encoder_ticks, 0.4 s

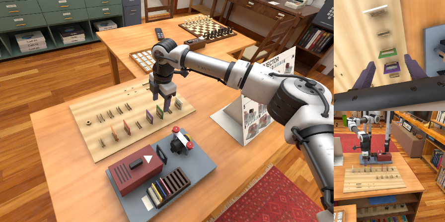R joints 30 90 -95 73 -87 86 -68, 853 66 94, -2 0 -100, -94 -35 1, 66. Torso joints 667. Base. Camera 402 205 578, 62 -24 -75, -26 -96 9
2394,3076,966,2880,1053,3023,1277,66,667,0,0,2048

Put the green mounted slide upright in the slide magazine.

2394,3064,957,2877,1041,3006,1270,66,667,0,0,2048
